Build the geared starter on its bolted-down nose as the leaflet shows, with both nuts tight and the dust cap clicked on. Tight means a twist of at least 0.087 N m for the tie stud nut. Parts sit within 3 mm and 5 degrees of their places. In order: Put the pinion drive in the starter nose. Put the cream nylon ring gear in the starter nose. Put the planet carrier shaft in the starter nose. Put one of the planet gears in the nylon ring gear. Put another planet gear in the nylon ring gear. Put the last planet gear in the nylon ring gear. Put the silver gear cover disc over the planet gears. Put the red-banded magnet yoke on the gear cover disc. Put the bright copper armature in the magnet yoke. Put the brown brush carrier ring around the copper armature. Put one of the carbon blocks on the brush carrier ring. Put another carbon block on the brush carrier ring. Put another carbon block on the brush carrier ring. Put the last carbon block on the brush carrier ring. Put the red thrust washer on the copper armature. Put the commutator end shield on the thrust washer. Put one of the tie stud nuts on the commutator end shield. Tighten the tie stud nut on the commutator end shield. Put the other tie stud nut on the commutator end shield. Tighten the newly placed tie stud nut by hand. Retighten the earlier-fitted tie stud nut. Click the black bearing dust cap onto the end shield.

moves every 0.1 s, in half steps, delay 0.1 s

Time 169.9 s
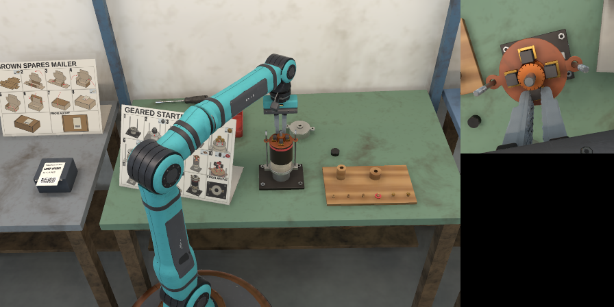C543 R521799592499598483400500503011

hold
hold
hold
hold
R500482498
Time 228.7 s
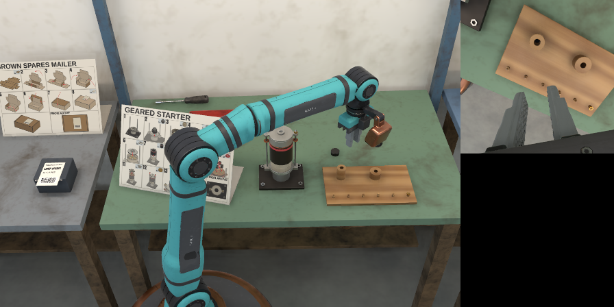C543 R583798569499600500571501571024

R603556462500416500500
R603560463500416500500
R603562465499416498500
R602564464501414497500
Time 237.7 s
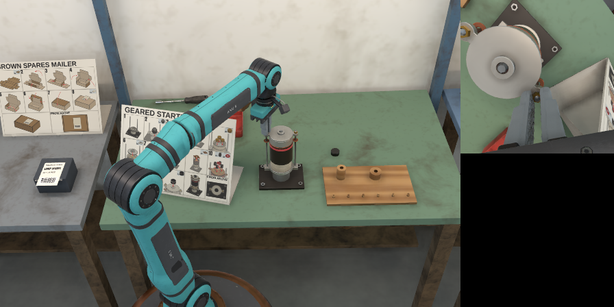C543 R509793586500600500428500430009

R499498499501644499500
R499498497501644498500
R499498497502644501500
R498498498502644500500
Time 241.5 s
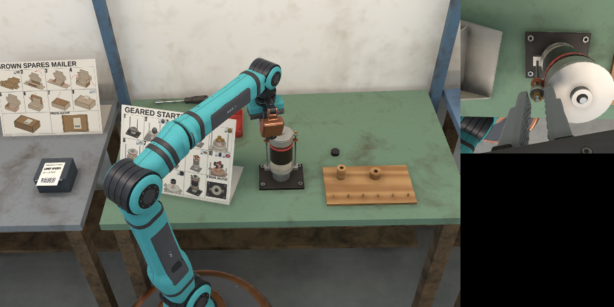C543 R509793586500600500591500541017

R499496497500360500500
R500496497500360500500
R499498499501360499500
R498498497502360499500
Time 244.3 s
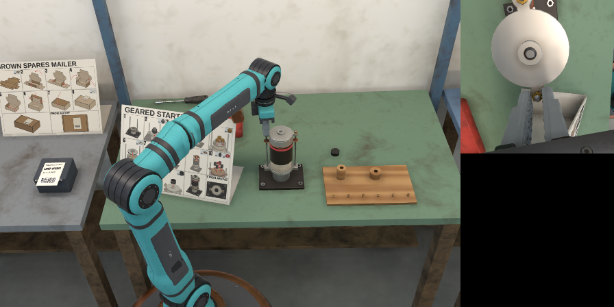C543 R509793586500600500506500400009

hold
R498498498500506500500
R498498498500544500500
R498498498500588500500
R500498498500620500500
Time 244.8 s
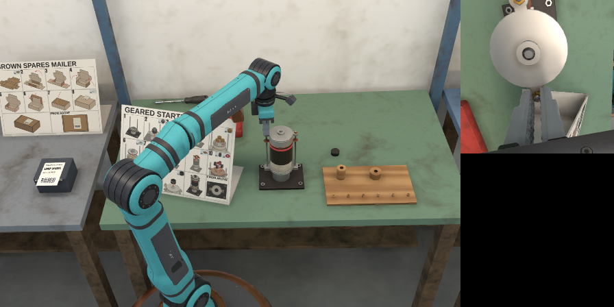C543 R509793586500600500493500400009

R500498498502634500500
R499496496502638499500
R498496497502640499500
R499496496501640499500
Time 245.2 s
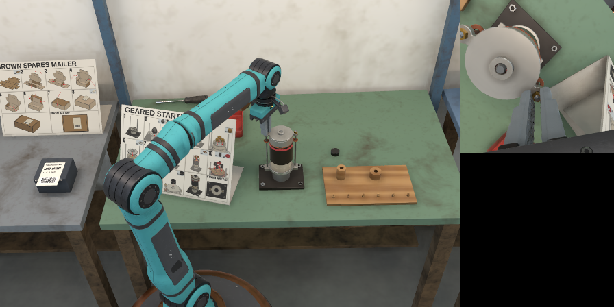C543 R509793586500600500426500433009

R500496497500640500500
R499496497500640500500
R499496498500640500500
R498496496500640498500
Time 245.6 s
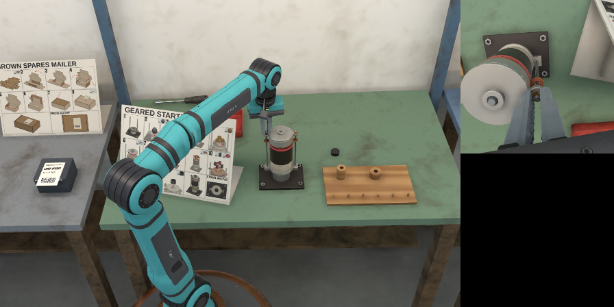C543 R509793586500600500400500507009

R497496496500640498500
R499496496500640500500
R498496497500640500500
R497496497500640500500
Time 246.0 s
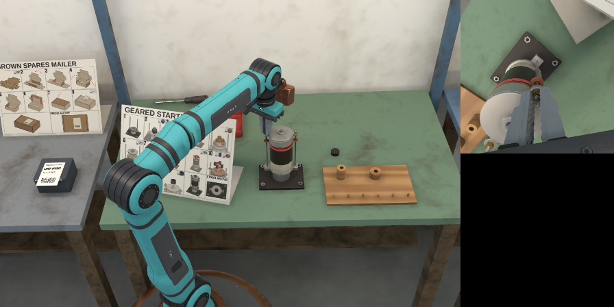C543 R509793586500600500428500570009

R498496496500640500500
R497496497500640500500
R498496498500640500500
R498496498498640500500
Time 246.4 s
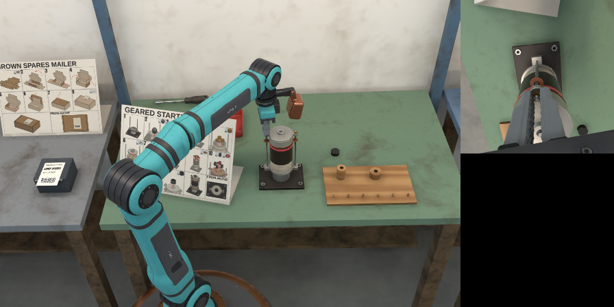C543 R509793586500600500501500600009

R497496497498640500500
R497496497500640500500
R498496497500640500500
R497496497500640500500
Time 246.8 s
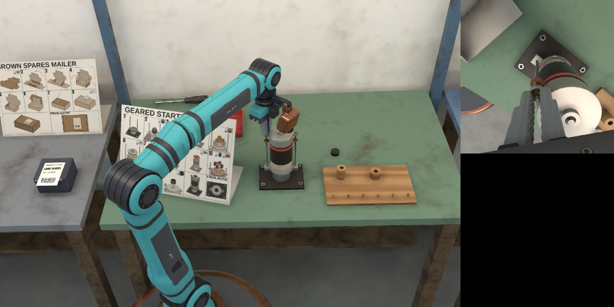C543 R509793586500600500579500561009

R497496498502640501500
R499496497501640503500
R498496498502632502500
R498496498500594502500
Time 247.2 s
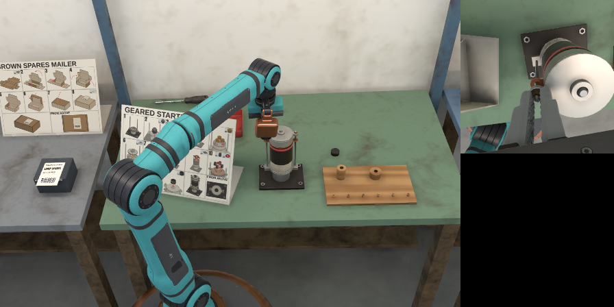C543 R509793586500600500600500495009

R498496499500552500500
hold
hold
hold
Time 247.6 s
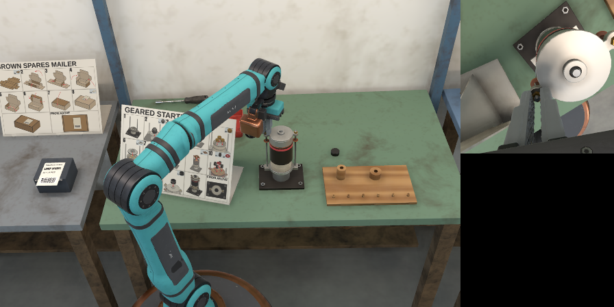C543 R509793586500600500589500455009

hold
R499496498500498500510
R499496498500498500508
hold
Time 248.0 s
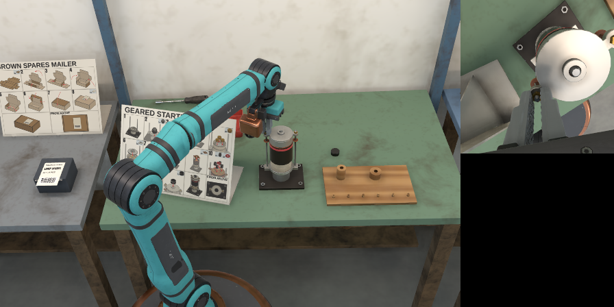C543 R509793586500600500589500454019

hold
hold
hold
R498498496501476502500
R498498496501434502500
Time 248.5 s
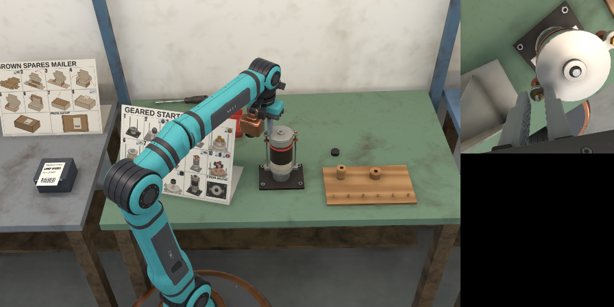C543 R509793586500600500589500455017

R498498496500394500500
R499498498500372500500
R500498498500364500500
R500498498500362500500
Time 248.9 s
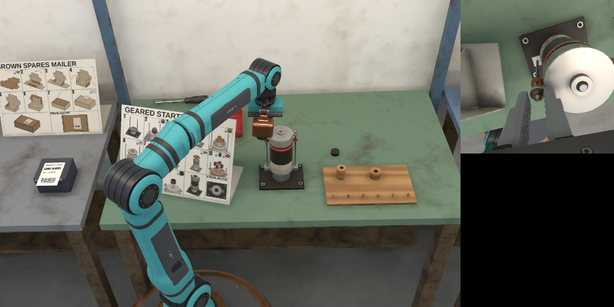C543 R509793586500600500599500511017

R498498498500360500500
R499498497501360498500
R500498497501360498500
R499498496501360499500
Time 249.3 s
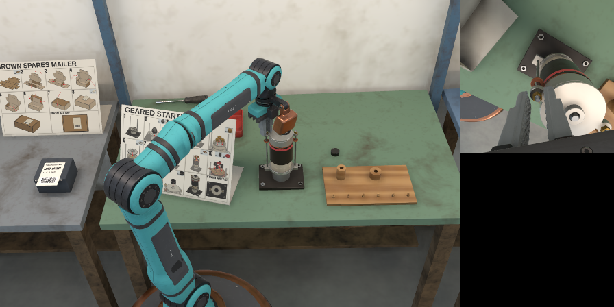C543 R509793586500600499561501579017

R498498497500360500500
R499498498500360500500
R500498498500360500500
R500498498502360500500
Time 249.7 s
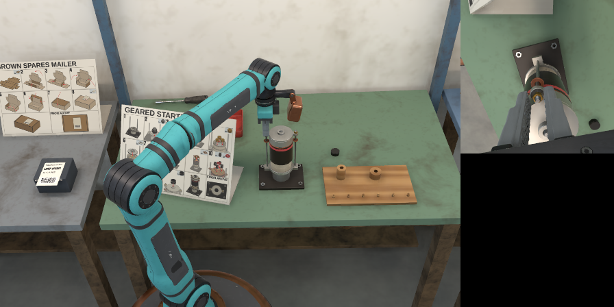C543 R509793586500600499485501599017

R499498498502360501500
R499498497500360500500
R498498496500360500500
R497498497500360500500
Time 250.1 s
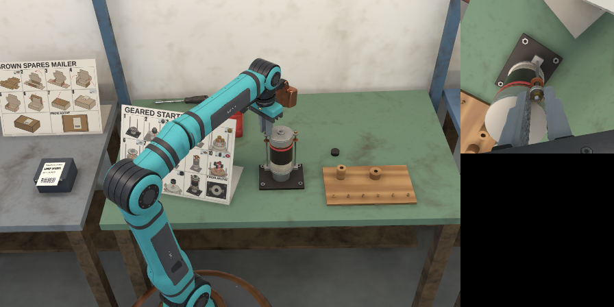C543 R509793586500600500424500565017

R498496497500360500500
R499496498500360500500
R500498498500360500500
R500498498500360502500
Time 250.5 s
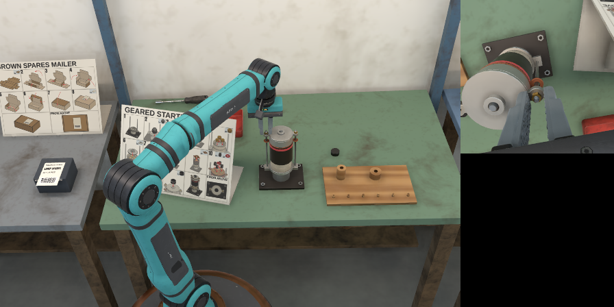C543 R509793586501600500400501490017

R499498498499360502500
R499498497500360500500
R500498497500360500500
R500498497500360500500
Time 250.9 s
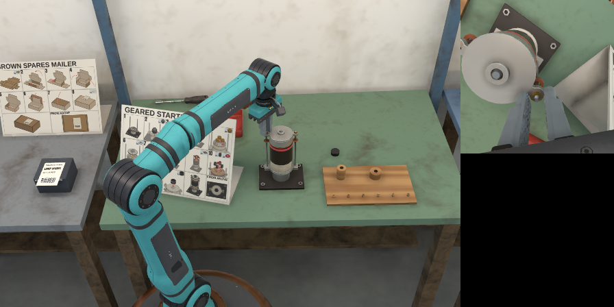C543 R509793586500600500438500422017

R499498498500386500500
R499498498500428500500
hold
hold
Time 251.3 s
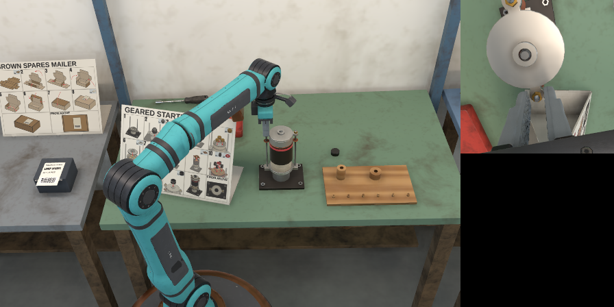C543 R509793586500600500501500400017

hold
hold
R498498498500500500483
hold
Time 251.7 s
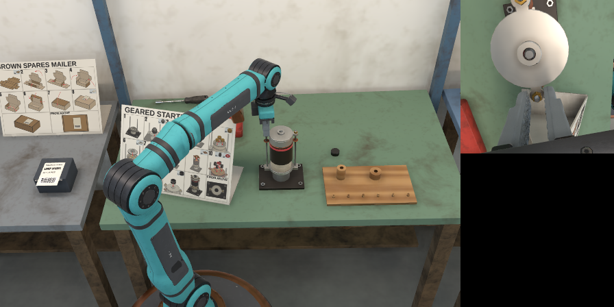C543 R509793586500600500505500400017

hold
hold
R498498498500508500500
R498498498500544500500
R498498498500588500500
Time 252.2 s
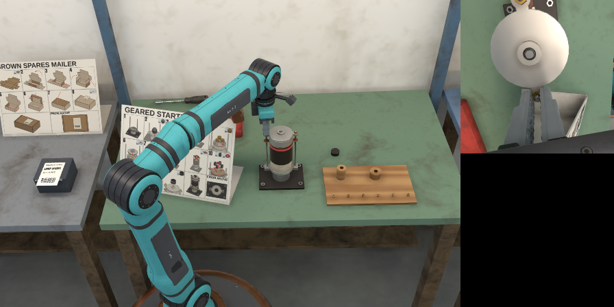C543 R509793586500600500504500400009

R498498498500620500500
R499498496500634500500
R499496496502638499500
R498496497502638499500
